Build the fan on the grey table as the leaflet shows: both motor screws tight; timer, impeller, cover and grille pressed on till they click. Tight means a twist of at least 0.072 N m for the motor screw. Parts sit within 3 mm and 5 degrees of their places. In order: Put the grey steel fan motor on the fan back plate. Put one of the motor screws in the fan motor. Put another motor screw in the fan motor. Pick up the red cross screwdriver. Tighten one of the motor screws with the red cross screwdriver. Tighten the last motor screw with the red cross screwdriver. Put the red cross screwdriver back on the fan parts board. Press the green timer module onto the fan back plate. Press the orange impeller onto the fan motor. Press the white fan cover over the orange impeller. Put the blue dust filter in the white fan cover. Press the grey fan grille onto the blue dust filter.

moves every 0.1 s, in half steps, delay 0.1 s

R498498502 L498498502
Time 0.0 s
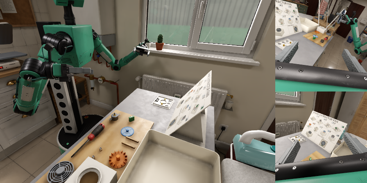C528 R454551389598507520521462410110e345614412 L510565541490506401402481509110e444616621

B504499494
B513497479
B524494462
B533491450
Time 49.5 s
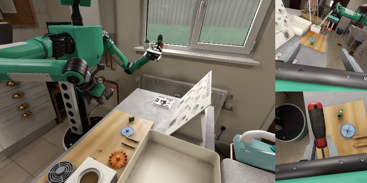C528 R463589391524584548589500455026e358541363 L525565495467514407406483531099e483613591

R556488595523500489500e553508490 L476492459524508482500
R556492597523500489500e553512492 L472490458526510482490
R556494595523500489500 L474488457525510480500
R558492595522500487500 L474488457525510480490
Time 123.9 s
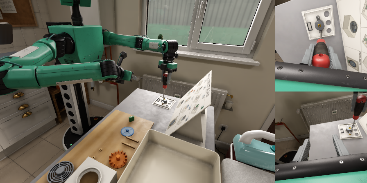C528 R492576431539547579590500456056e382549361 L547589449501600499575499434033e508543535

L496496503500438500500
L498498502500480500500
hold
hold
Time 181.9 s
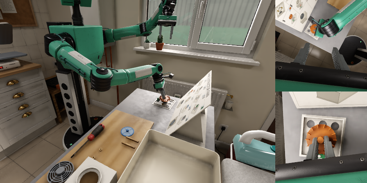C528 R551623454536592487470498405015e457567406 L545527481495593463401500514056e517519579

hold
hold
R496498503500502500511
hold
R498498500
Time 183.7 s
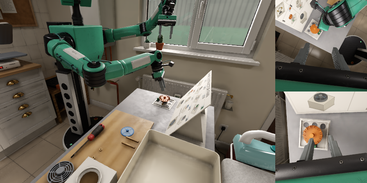C528 R544600443534593488469499405035e451556395 L545527481495593463401500515056e517519579

R447498413503502506505e442498446
R447500413503504506500
R445498413503504508505
R445498413501502508500
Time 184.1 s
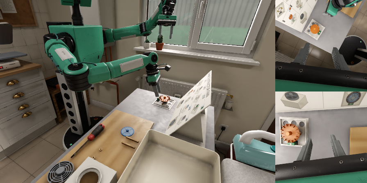C528 R531600421528595490466500406050e433555379 L545527481495593463401500514056e517519579

R447500415501502506506
R447500415503504506500
R447498415503504508505
R447498413503502508500
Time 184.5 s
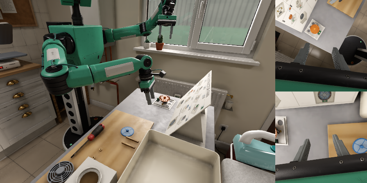C528 R520600404524597491465500406056e422554372 L545527481495593463401500515056e517519579

R447498413503502506505
R445498415501504506500
R446498417501504506505
R447498415503502506500e453488484
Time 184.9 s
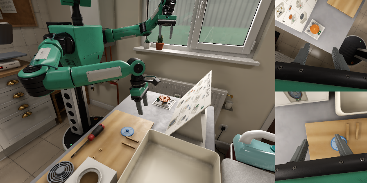C528 R507600382518598493462500407071e405552365 L545527481495593463401500515056e517519579

R447498413503502508505e456482486
R447496415501504508500e460486490
R447496415501504506505
R447498415503502506500
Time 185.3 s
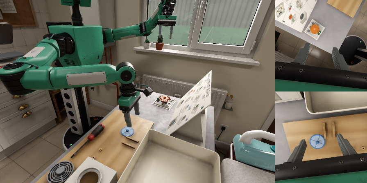C528 R495600362513599495460500408081e394549362 L545527481495593463401500515056e517519579

R445498415503502506505
R447498415501504506500
R447498415501504508506
R447496415501502508500
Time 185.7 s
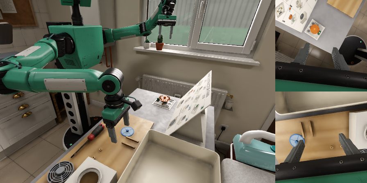C528 R483600343508600497458501409092e387548361 L545527481495593463401500515056e517519579

R447496415501502506504
R447498415501504506500
R448500417501504506500
R453502428501502504500
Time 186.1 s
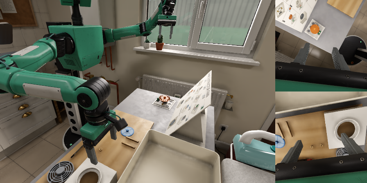C528 R471600323503600499456500410096e384547361 L545527481495593463401500514056e517519579

R461502439501502504500
R474502457
R484500476500500500503
R491500491
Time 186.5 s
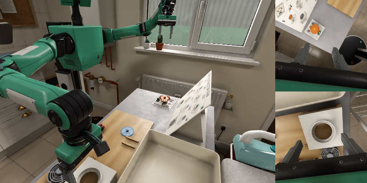C528 R464601312500600500455500411096e385547361 L545527481495593463401500514056e517519579

R496498499498500500500
hold
R499496504
hold
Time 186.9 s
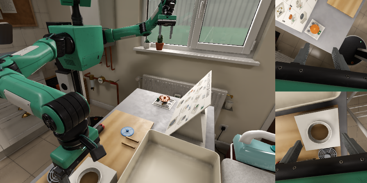C528 R463602310500600500455500411099e385547361 L545527481495593463401500514056e517519579

hold
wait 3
R501496504
R501496506
hold
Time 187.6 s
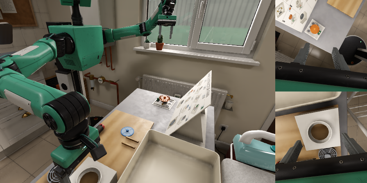C528 R463602310500600500455500411099e385547361 L545527481495593463401500515056e517519579

hold
hold
R497510505
R497526507
R499542506
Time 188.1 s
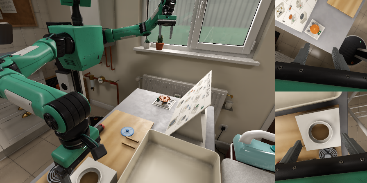C528 R463603311500600500455500411099e384548361 L545527481495593463401500515056e517519579

R499552506
R499542504
R498526502500502500500
R499510504
